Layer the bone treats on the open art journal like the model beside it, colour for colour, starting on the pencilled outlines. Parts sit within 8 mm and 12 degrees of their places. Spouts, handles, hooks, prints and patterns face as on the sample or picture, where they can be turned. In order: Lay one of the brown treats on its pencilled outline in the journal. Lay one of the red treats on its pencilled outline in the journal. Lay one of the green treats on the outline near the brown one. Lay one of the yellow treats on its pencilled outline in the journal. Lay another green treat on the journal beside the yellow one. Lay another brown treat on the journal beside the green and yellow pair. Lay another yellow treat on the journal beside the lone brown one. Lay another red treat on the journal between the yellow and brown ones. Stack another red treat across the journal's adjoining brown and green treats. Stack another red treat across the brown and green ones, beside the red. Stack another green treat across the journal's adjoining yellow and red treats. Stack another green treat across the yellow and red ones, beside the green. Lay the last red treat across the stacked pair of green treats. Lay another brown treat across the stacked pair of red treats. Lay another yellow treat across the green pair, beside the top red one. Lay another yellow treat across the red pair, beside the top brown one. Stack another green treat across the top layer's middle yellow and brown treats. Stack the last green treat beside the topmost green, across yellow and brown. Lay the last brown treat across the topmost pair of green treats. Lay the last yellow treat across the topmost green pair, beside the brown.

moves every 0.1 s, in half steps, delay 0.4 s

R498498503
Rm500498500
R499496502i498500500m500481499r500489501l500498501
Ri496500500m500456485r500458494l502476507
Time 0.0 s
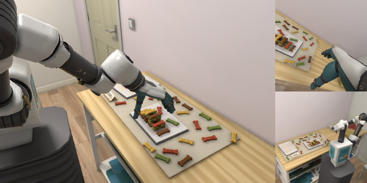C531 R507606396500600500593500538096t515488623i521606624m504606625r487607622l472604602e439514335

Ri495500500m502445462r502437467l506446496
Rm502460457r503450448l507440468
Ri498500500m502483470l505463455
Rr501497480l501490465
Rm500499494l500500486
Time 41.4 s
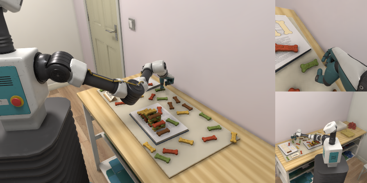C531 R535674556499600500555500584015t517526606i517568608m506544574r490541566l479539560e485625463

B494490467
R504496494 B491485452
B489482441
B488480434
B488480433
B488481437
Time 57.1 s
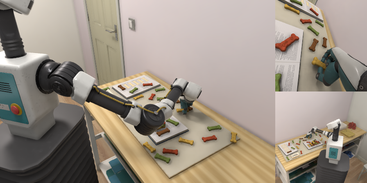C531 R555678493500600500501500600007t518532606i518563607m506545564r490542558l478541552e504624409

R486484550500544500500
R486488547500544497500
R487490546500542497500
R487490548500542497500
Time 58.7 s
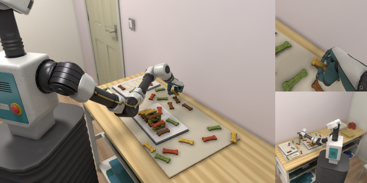C531 R547671528499600499588501547007t518532606i518563607m506545564r489542558l478541552e478639453

B501501500
B506505505
B514514513
B524524521
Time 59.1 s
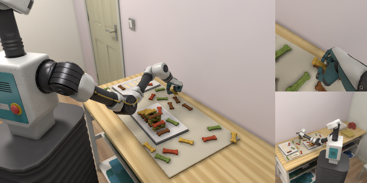C531 R547671530500600500591500542007t518532606i518563607m506545564r489542558l478541552e476638457

B533533528
B539538533
B540540534
B538538533
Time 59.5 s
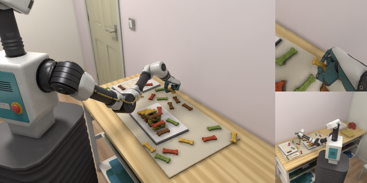C531 R542671538500600500590500544007t518532606i518563607m506545564r489542558l478541552e474638461

B534534530
B526526523
B517517515
hold
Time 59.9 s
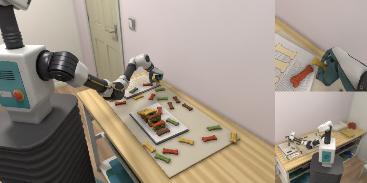C531 R518672574500600499585500553007t518532606i518563607m506545564r489542558l478541552e460638488

hold
hold
hold
hold
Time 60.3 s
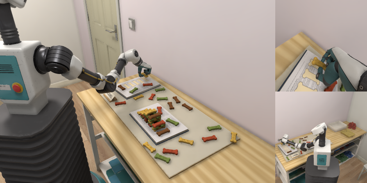C531 R502671594500600499581500558007t518532606i518563607m506545564r489542558l478541552e448638507

hold
hold
hold
hold
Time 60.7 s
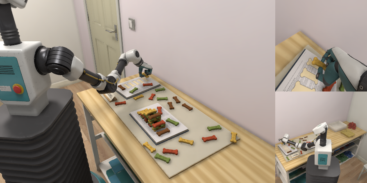C531 R504671592500600500582500558007t518532606i518563607m506545564r489542558l478541552e448638508

hold
hold
R498508501500502500500
R498518504
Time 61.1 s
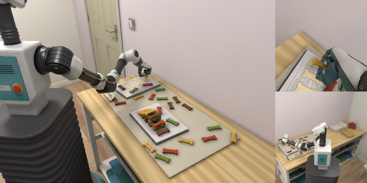C531 R503671593500600500582500558007t518532606i518563607m506545564r489542558l478541552e447638508

R498526504502502499500
R498526501502502499500
R499522498
R499512498
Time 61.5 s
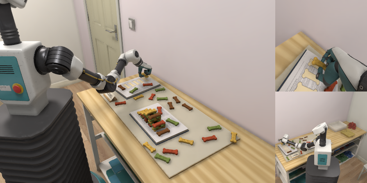C531 R503673593500600500582500557007t518532606i518563607m506545564r489542558l478541552e447638508

R499504498
hold
hold
hold
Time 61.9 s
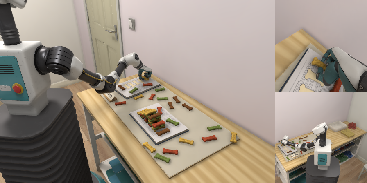C531 R503678594500600500583500556007t518532606i518563607m506545564r489542558l478541552e446639509

hold
Ri500498500
R496494498t500501500i500499500
R496492498t500499500i500501500
R499492498t500496500i500503499
R499490498t500495501i500504499
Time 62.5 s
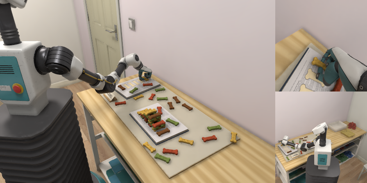C531 R503679594500600500583500556007t518532606i518563607m506545564r489542558l478541552e446639509

R499484498t500497500
R499476496500496500500t499498500i499502501m500499504r500500503l500499502
R500468493500490500500m500500506r500500504l501497503
R503468488500482500500m500500506r500499503l500499503
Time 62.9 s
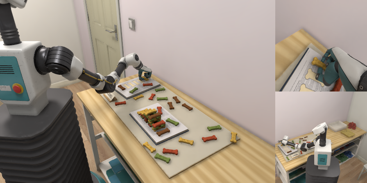C531 R503678594500600500583500556011t518529606i518565607m506545564r489542558l478541552e446639509

R505472484500472500500m500500505r500500502
R510480480500464500500m500499504r500500502l500500502
R512486479500460500500
R511490477500458500500r500500502l501500502
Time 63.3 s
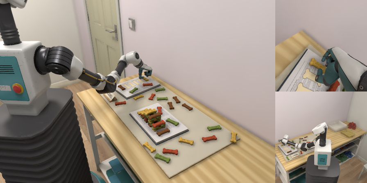C531 R503674594500600500580500560015t517526606i517568608m506544569r490541561l478539554e447638508

R511490477500458500500r500500502l501500502
R511492477500456500500
R512492476500456500500r500500501l500500502
R511492477501456502500r500499501
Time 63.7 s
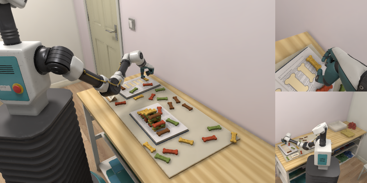C531 R506671590500600500564500577015t517526606i517568608m506543574r490541563l478539557e453639502

R510494476501458502500
R510496476500458500500r500499501l501500500
R511496477500458500500
R512496476500456500500
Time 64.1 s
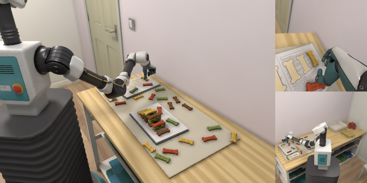C531 R508670586501600500538500592015t517526606i517568608m506543574r490541565l478539559e461638495

R512496476500458500500
R511496477500458500500
R509498479500458500500
R509498479500460500500
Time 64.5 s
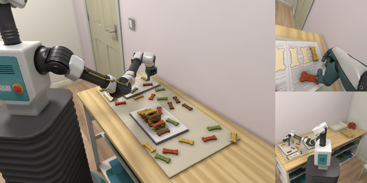C531 R511670582500600500510500599015t517526606i517568608m506543574r490540566l479539559e468634490

R507498480500464500500
R505498484500474500500
R502496489500484500500
R500496493500492500500
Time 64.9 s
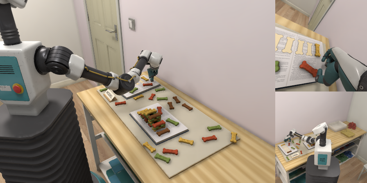C531 R513670577500600500481500598015t517526606i517568608m506543574r490540566l479539559e473629489

hold
hold
hold
B499499500
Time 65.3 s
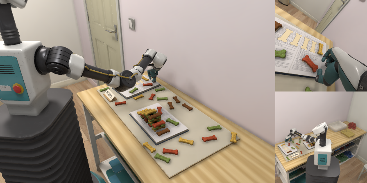C531 R515671575500600500466500594015t517526606i517568608m506543574r490540566l479539559e474625492

R497496500 B497497499
B494494498
B490491496
B486487495
B483484494
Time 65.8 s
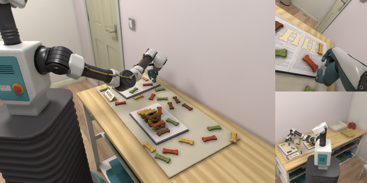C531 R515671575500600500465500594015t517526606i517568608m506543574r490540566l479539559e475625492

B480481493
B477479492
B474476492
B472474491
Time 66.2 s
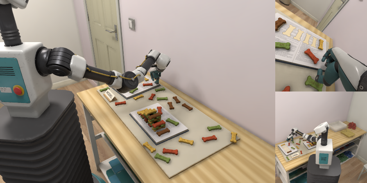C531 R520671568500600500466500594015t517526606i517568608m506543574r490540566l479539559e478624486

B470472490
B468471489
B467469488
B465468488
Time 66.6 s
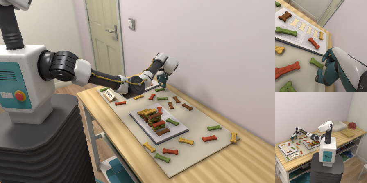C531 R531671553500600500468500595015t517526606i517568608m506543574r490540566l479539559e486625473

B465468488
B464467488
B464467487
B465468488
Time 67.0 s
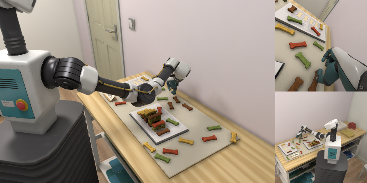C531 R545671532500600500472500596015t517526606i517568608m506543574r490540566l479539559e497625454

B466468488
B467468489
B468470489
B469472489
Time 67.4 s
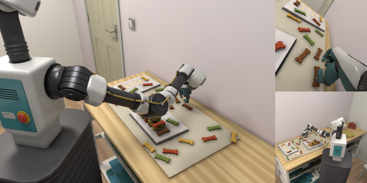C531 R560671508500600500475500597015t517526606i517568608m506543574r490540566l479539559e509625432

B471474490
B474476491
B476478492
B479481493
